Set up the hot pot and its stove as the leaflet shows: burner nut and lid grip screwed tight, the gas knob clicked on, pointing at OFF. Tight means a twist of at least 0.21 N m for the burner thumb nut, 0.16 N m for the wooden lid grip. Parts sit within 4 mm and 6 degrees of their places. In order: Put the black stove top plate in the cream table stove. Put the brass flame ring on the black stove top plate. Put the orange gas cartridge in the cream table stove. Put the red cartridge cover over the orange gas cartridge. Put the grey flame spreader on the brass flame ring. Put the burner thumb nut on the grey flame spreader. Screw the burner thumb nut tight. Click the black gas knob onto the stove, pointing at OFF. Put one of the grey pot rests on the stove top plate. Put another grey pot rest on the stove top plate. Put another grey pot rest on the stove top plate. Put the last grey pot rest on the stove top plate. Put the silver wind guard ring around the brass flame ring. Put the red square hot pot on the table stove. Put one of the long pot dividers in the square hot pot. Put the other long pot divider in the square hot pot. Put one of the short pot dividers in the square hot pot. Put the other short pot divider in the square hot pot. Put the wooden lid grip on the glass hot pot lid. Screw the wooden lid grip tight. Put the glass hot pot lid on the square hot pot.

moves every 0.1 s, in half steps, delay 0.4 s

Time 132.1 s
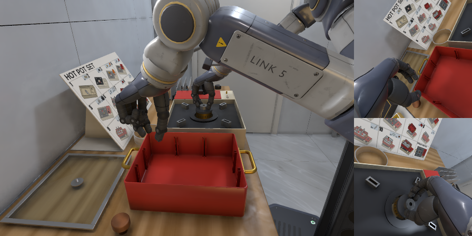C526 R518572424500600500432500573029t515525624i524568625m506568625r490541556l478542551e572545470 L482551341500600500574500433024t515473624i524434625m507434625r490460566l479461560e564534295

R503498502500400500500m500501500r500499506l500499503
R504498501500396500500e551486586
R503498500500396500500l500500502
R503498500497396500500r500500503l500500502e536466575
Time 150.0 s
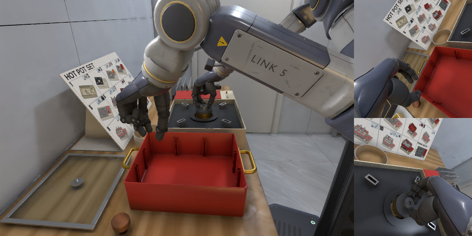C526 R519572425500600500432500574020t507531622i526571626m506560622r490543556l478542551e573545470 L482551342500600500574500433024t515473624i524434625m507434625r490460566l479461560e563534295

Rt502498500i500502500
R504498501500492500500i500499500
R503498500500454500500i500496500e516496545
R502500501500412500500t502498501i498496500m500502500r500498502l500499501
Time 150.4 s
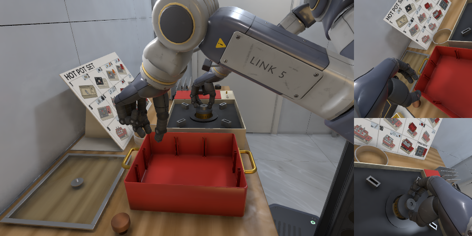C526 R518572424500600500432500573030t507526622i528575626m507566623r490543556l478542551e572545470 L482551341500600500574500433024t515473624i524434625m507434625r490460566l479461560e564534295

R503500502500396500500t507498502i496498500m500503502r500497510l501497508e550492593
R505500504500392500500t507498502i496497500m500504502r500498509
R503500502498392499500t506498502e546474585
R503502500497392500500r500500502
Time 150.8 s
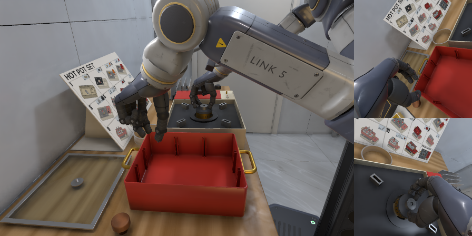C526 R518572424501600501411500545031t509525622i527574626m507567624r490543556l478542551e577545479 L482551341500600500574500433024t515473624i524434625m507434625r490460566l479461560e564534295

R506502499497398500500t501498501r500500501
R506504502500406500500i500496499m500502500
R502504504500410500500t497497500
R501504506498412499500
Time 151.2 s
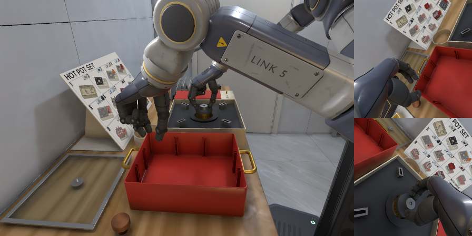C526 R518572424500600501406501465033t518524624i524573626m507570625r490540565l479539559e586539497 L482551341500600500574500433024t515473624i524434625m507434625r490460566l479461560e564534295

R501502506497408500500t496498500i500495499
R502502504497402500500t496499500i499493499
R502502504498398499500i499493499e436472459
R500502503500394500500t496499500i499493499
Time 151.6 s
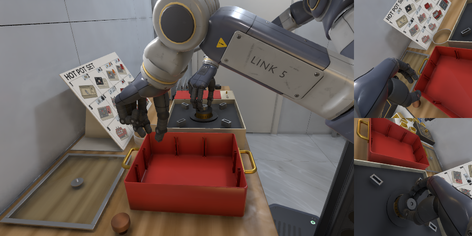C526 R518572424500600502443502418035t518523625i524574626m506571625r490540566l479539559e583529502 L482551341500600500574500433024t515473624i524434625m507434625r490460566l479461560e564534295

R503502502500392500500t500501500i500491499
R503502502500392500500i499490498e425458421
R502500504500402500500i499490498m500501501
R502500504501442498500t501501500i499491498
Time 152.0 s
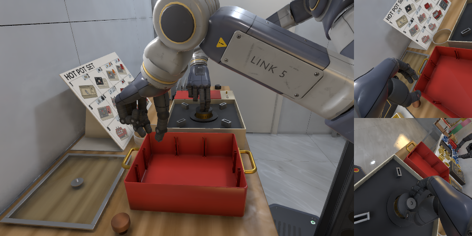C526 R518572424500600501515501401037t514522625i524575626m506571625r490540566l479539559e569523494 L482551341500600500574500433024t515473624i524434625m507434625r490460566l479461560e564534295

R502500504501480498500
Rt500503499i500489498
Ri500495499m500496501
Rt500502499i500498499m500495500
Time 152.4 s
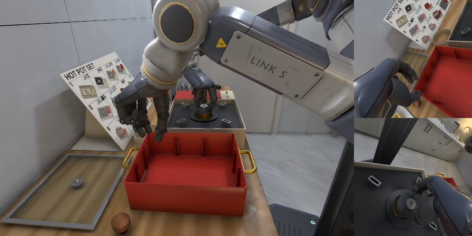C526 R518572424500600499578500437037t515521625i523574626m506571625r490540566l479539559e557517480 L482551341500600500574500433024t515473624i524434625m507434625r490460566l479461560e564534295

hold
Rt500499500i500501500m500494499
Rm500495500
R503500502502500501500m500501500
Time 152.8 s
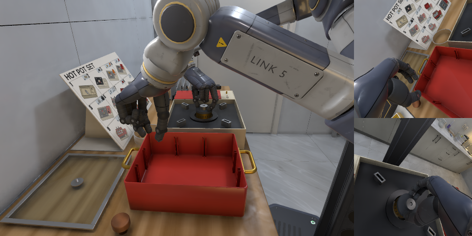C526 R518572424500600499580499440033t515522624i524571625m506568626r490540566l479539559e557516479 L482551341500600500574500433024t515473624i524434625m507434625r490460566l479461560e564534295

Rt501515497i499494499m500494497r500500499l500500499
Rt503529491i498486497m499488494r500500497l501500497
R502500501t504537486i498481495m499482492
Rt503530487i499487496r500500497
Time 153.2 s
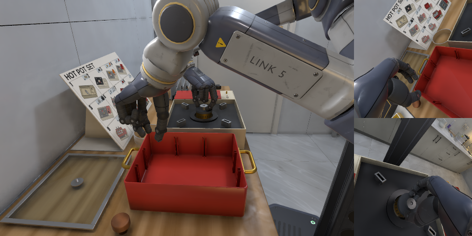C526 R518572424500600499580499440032t515522624i524572625m506565625r490540566l479539559e557516479 L482551341500600500574500433024t515473624i524434625m507434625r490460566l479461560e564534295

R503498500500504500500t503526490i499489497m500482493r500500497l501501498
R503500500500522500500t503529488i498488497m500480492l500500498
R504500501500540500500t504531486i498487496m499479491r500500497l500500498
R503500502499548502500m498480491r500500497l500500498e529516542
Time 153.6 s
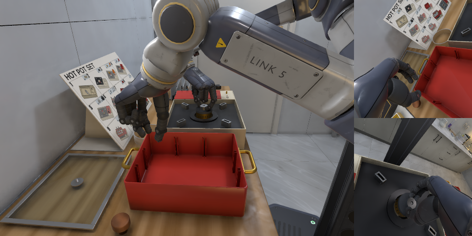C526 R518572424500600500580500440019t515531623i523565624m506565624r490540563l479539557e557516479 L482551341500600500574500433024t515473624i524434625m507434625r490460566l479461560e564534295

R502500501499550502500l500501498
R503500500502550501500t509532486r500501497l500501498
R501500498500544500500
R500500500500526500500
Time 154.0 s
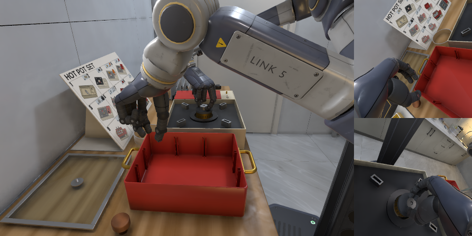C526 R518572424500600500566500425018t512531623i524564624m506564625r490540560l479539554e561519486 L482551341500600500574500433024t515473624i524434625m507434625r490460566l479461560e564534295

R500500500500510500500t514532485m499480490r499501499l500501499
hold
Rt516532485r499501499
R500500500500506503500e501494506
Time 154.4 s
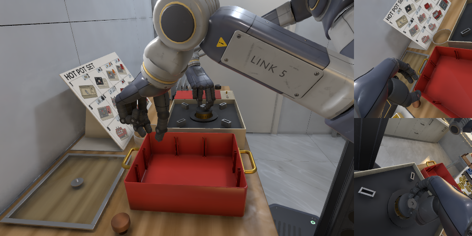C526 R519572424500600500537500407017t508531622i524562624m506564625r490541557l479540552e567523492 L482551341500600500574500433024t515473624i524434625m507434625r490460566l479461560e564534295

R500500500502522501500
R502500501500538500500
R502500501500546500500t515533485r500501499
R502500501500544500500t512524491i498492498m499485494
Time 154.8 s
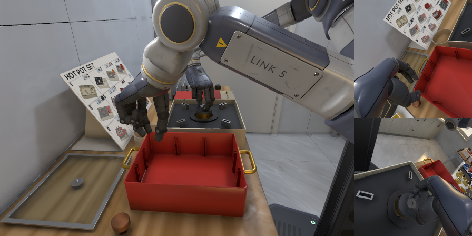C526 R518572424500600500536500407017t510531622i524563624m506564625r490542556l478541551e567522492 L482551341500600500574500433024t515473624i524434625m507434625r490460566l479461560e564534295

R502500501499526502500t504507498i499498499m500495498r500501500
Rt501499500i500501500m500501500r500499500
Rt501497500i500502500m500502500
Rt501497500i500503500m500503500
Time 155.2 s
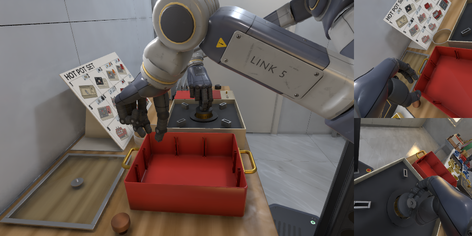C526 R518572424500600500510500400017t509531622i524563624m506564625r490542556l478541551e574525497 L482551341500600500574500433024t515473624i524434625m507434625r490460566l479461560e564534295

Rt502495500i500504500m500504500r500500501
Rt504494501i499507500m500506500r500499504l501498503
Rt504495502i499506501m500506501l501498505
R503500500500504500500t504497502i499503501m500505501r500499507l500499504
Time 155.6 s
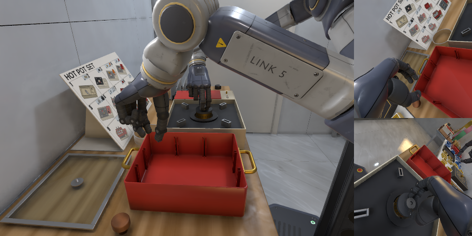C526 R518572424499600500503500400022t509529622i525565624m506565625r490542556l478541551e575526498 L482551341500600500574500433024t515473624i524434625m507434625r490460566l479461560e564534295

R503500500500518500500t503499501i500499501m500502501r500500507l500499506e507498510
R503500500500526500500t502506500i500499501m500498500r500500505l500500504
R503500502500518500500t501501500m500499500l501499503
Rr500500501
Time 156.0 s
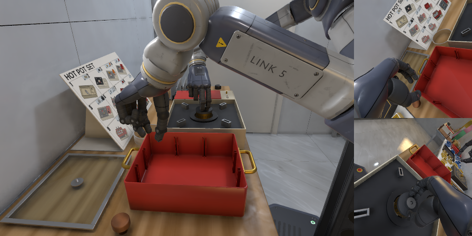C526 R518572424499600500501500400034t513522624i524572625m506571625r490540561l479539555e575526498 L482551341500600500574500433024t515473624i524434625m507434625r490460566l479461560e564534295

Rt500497500l500500501
Rt500504500i500494500m500496500
Rt500504500
Ri500494499m500495500
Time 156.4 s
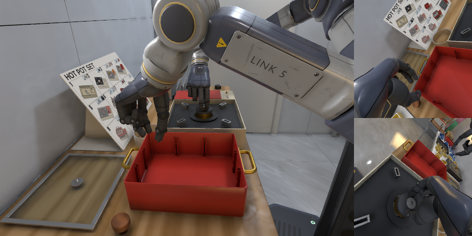C526 R518572424500600500488500401031t515525624i524571626m506571625r490540566l479539559e577526500 L482551341500600500574500433024t515473624i524434625m507434625r490460566l479461560e564534295

Rt500504500i500493499m500495500
Rt500504500i500498499
Rm501500500
Rt500501500i499498500m500499500
Rt502516495i498490498m500492497r500500498l501500498
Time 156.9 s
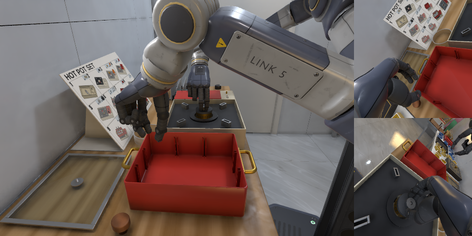C526 R518572424500600500488499401024t515528624i524566626m506566625r490540566l478539560e577526500 L482551341500600500574500433024t515473624i524434625m507434625r490460566l479461560e564534295

R503502500t503529488i497483495m499484493r500500497
Rt505537483i497479492m499481491l501500497
R502502501500506500500r500500497l501500497
R502502501500528500500t505536483i497480492m499481491r500500497
R502502501502548501500l501500497
R502502501502558501500r500500497
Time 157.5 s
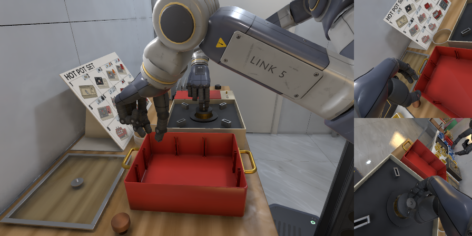C526 R518572424500600500488500401018t515531624i524563625m506564625r490540564l479539557e577526500 L482551341500600500574500433024t515473624i524434625m507434625r490460566l479461560e564534295

R500502500500560500500e523506512
R499500502500560500500t512535483i495482493r500501497l500500498
R498500503500562500500
R499500504502562501500t517536483r500501498l500501498
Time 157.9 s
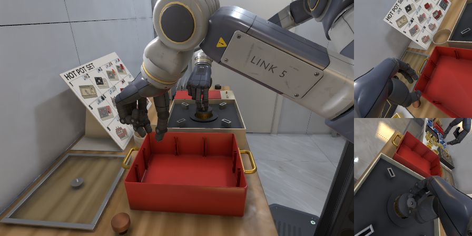C526 R519572424500600500459500409016t509532623i526562625m504563625r490540561l479539555e582528503 L482551341500600500574500433024t515473624i524434625m507434625r490460566l479461560e564534295

R499500504502556501500
R500500503500532500500t519535483i495483493r500501498l500501499
hold
R500500503502504501500t522534483i495482493l500501499
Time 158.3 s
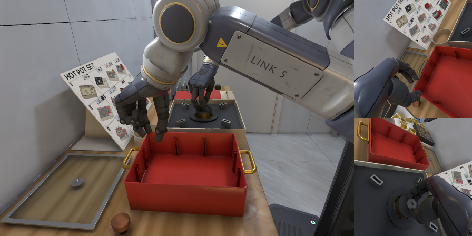C526 R518572424500600500423500436013t505533622i525561624m504562625r490541558l479539553e585531503 L482551341500600500574500433024t515473624i524434625m507434625r490460566l479461560e564534295

Rt523534483r499501499
hold
Rt516526490i496487495m501489495l500501500
R502500501t505508499i498496499m500497499r501500500l500500501
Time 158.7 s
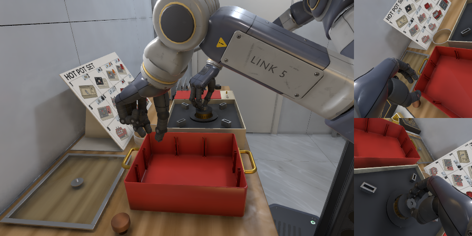C526 R518572424500600499415499448012t504534622i525561624m504561624r490542556l479540551e586534501 L482551341500600500574500433024t515473624i524434625m507434625r490460566l479461560e564534295

Rt499499500i499501500m500501500r501499500l500499500
Rt499498500i500502500m500503500
Rt500497500i500504500m500504500
Rt501495500i500504500m500505500r500500501l500500501
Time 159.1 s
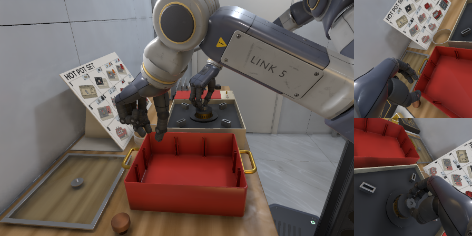C526 R518572424499600500415499448013t505533622i526561625m504561624r490542556l478542551e586534501 L482551341500600500574500433024t515473624i524434625m507434625r490460566l479461560e564534295

Rt507485501i500514501m500513501r500499504l500500503
Rt509488501i499516500m501510500l501499503
Rt508492501i498516500m502507500r499499506l501499505
Rt505498501i497510500m502502500
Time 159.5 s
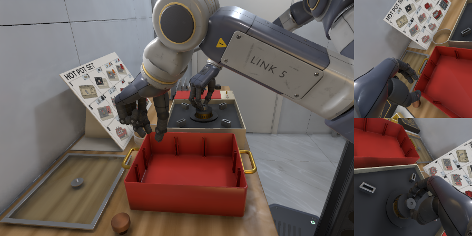C526 R518572424500600500414500449022t504528623i526565625m504566625r491541557l478540551e586534501 L482551341500600500574500433024t515473624i524434625m507434625r490460566l479461560e564534295

R503494500t503500501i498498501m502502501r500499503
R503474500i500494500r500500502l500500502
R507456508t501498500i501496500m500503500r500500502l500500502
R515454536500498500500t501498500e511472528
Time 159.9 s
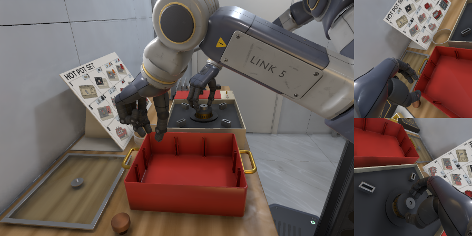C526 R518572425500600500414500449045t513518624i524581625m506574625r490540562l479539556e586534501 L482551341500600500574500433024t515473624i524434625m507434625r490460566l479461560e564534295

R521464568r500500502l500500502
R527484590500498500500
R531500601500496500500
R532506604e591494536
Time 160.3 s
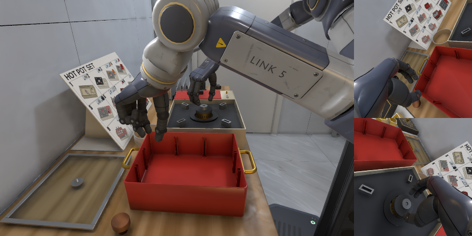C526 R519565428499600500415500448046t514517624i524577625m506577625r490540565l479539558e586530505 L482551341500600500574500433024t515473624i524434625m507434625r490460566l479461560e564534295

R530506603501496498500e586488529
R530506603501496498500e583490520
R530506603498496499500e579494512
R530506603e572494507
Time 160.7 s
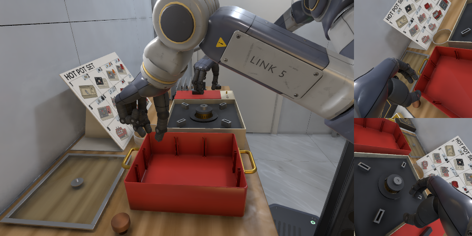C526 R525563449499600500416499446047t515516624i524577625m506578625r490540566l478539560e605529514 L482551342500600500574500433024t515473624i524434625m507434625r490460566l479461560e564534295

R530506603501496498500e563494502
R530506603e553494500
R530506603500496500500e546494499
R530506603e538492499
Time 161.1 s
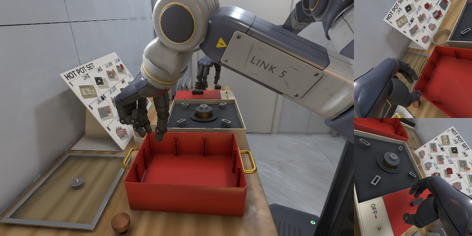C526 R533565475500600500417500444047t515516624i524577625m506578625r490540566l478539560e623527517 L482551341500600500574500433024t515473624i524434625m507434625r490460566l479461560e564534295

R530506603503498500500
R531506601503496500500
R531506601500496500500
R530506603500496500500e502486507
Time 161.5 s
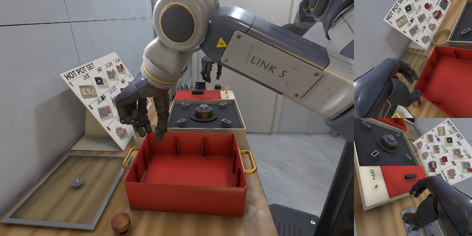C526 R538566496500600500418499442047t515516624i524577625m506578625r490540566l478539560e634526516 L482551342500600500574500433024t515473624i524434625m507434625r490460566l479461560e564534295

R530506603e496478512
R530506603501498498500e489480512
R530506600501496498500e479482512
R530510600e472480514
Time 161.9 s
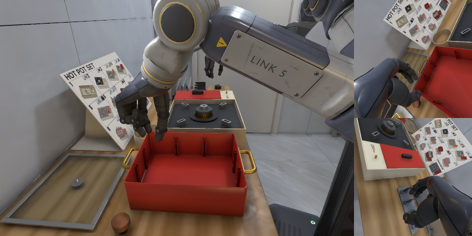C526 R546568522499600500420499440047t515516624i524577625m506578625r490540566l478539560e637524516 L482551342500600500574500433024t515473624i524434625m507434625r490460566l479461560e564534295

R526522592502498501500e466486512
R519548562502498501500e468502503
R510566530e472514497
R506558509
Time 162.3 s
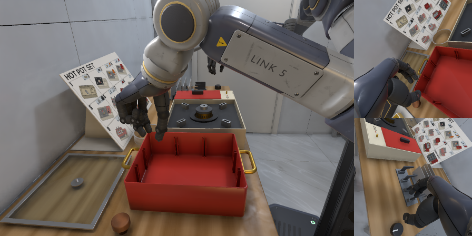C526 R551570542500600500422500438047t515516624i524577625m506578625r490540566l478539560e633520519 L482551342500600500574500433024t515473624i524434625m507434625r490460566l479461560e564534295

R503538500
R501516498
R501504498
hold
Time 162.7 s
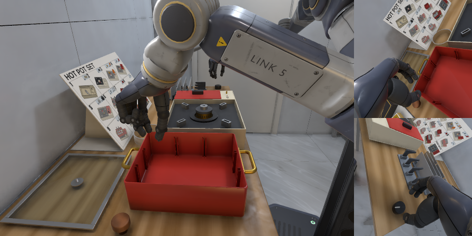C526 R554582551499600500422499437047t515516624i524577625m506578625r490540566l478539560e627522519 L482551342500600500574500433024t515473624i524434625m507434625r490460566l479461560e564534295

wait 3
R500498497
hold
R502498497
R502498497
R501498498
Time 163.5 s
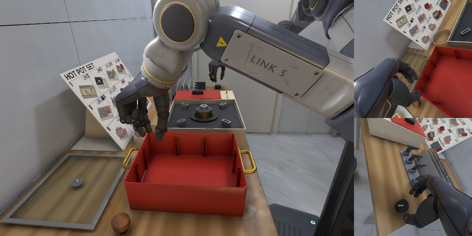C526 R554584551500600500422500437047t515516624i524577625m506578625r490540566l478539560e627523518 L482551342500600500574500433024t515473624i524434625m507434625r490460566l479461560e564534295

hold
R501506498
R503520500498500499500
R503532500
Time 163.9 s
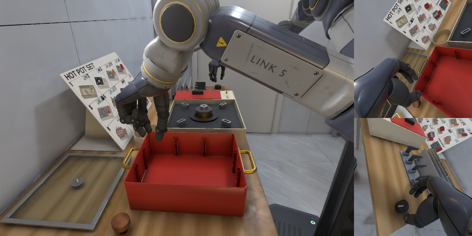C526 R554584551500600500422500437047t515516624i524577625m506578625r490540566l478539560e627523518 L482551342500600500574500433024t515473624i524434625m507434625r490460566l479461560e564534295

R501536498
R501532498
R501524498
R501514498
hold
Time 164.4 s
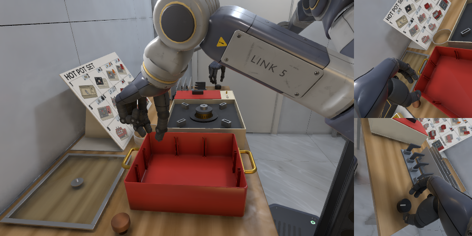C526 R554590551500600500422500437047t515516624i524577625m506578625r490540566l478539560e625526517 L482551342500600500574500433024t515473624i524434625m507434625r490460566l479461560e564534295

hold
Rt500505500i500495500m500495500
hold
Rt500505500i500495500
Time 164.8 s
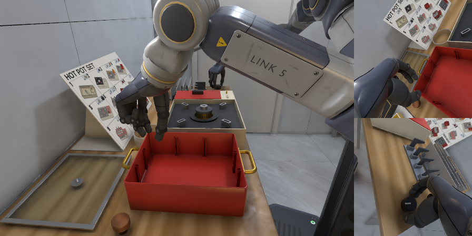C526 R554594550500600500422500437047t515516624i524577625m506578625r490540566l478539560e623527517 L482551342500600500574500433024t515473624i524434625m507434625r490460566l479461560e564534295

Rt500505500i500495500m500495500
Rt500504500i500495500
Rt500504500i500495500m500496500
Rt500499500i499500500m500495500
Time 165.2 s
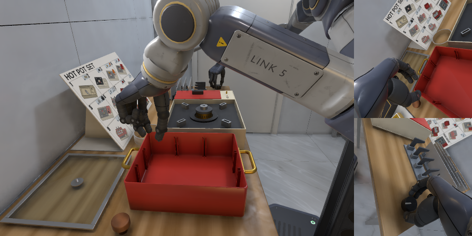C526 R554594550500600500422500437037t515521625i524572625m506573625r490540566l478539560e623527517 L482551342500600500574500433024t515473624i524434625m507434625r490460566l479461560e564534295

Rt501509498i499496499m500497499l501500499
Rt502523494i498490498m500492497r500500497l501500497
Rt503533489i498485496m500488495
Rt502526492i499487496m500490496r500500497
